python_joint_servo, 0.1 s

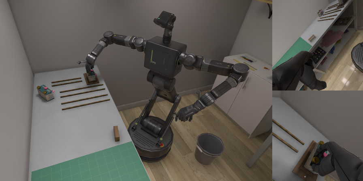R joints 55 85 -71 101 58 -101 135, 302 -582 918, -1 1 -100, -47 -88 0, 28, tips 16 24 125, 24 68 126, 7 67 125, -10 42 56, -22 41 51. L joints 43 100 -59 118 115 -42 -44, 327 377 967, 0 0 -100, -64 77 0, 52, tips 15 -1 124, 15 -93 125, 6 -44 74, -9 -40 66, -21 -39 60. Torso joints 339. Base. Camera 1196 576 1811, -66 -45 -61, -60 80 6
right.servo_j([0.964, 1.486, -1.242, 1.771, 1.017, -1.766, 2.361])
right.gripper.move(0.028)
right.move_thumb(0.016, 0.024, 0.125)
right.move_index(0.024, 0.068, 0.126)
right.move_middle(0.007, 0.067, 0.125)
right.move_ring(-0.010, 0.042, 0.056)
right.move_little(-0.022, 0.041, 0.051)
left.servo_j([0.747, 1.742, -1.025, 2.061, 2.003, -0.733, -0.771])
left.gripper.move(0.052)
left.move_thumb(0.015, -0.001, 0.124)
left.move_index(0.015, -0.093, 0.125)
left.move_middle(0.006, -0.044, 0.074)
left.move_ring(-0.009, -0.040, 0.066)
left.move_little(-0.021, -0.039, 0.060)
torso.move(0.339)
base.move(0.000, 0.000, 0.000)

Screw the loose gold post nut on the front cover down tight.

right.servo_j([0.964, 1.484, -1.242, 1.769, 1.017, -1.766, 2.362])
right.gripper.move(0.030)
right.move_index(0.024, 0.069, 0.126)
right.move_middle(0.007, 0.069, 0.125)
right.move_ring(-0.010, 0.040, 0.062)
right.move_little(-0.022, 0.041, 0.055)
left.move_thumb(0.015, 0.000, 0.124)
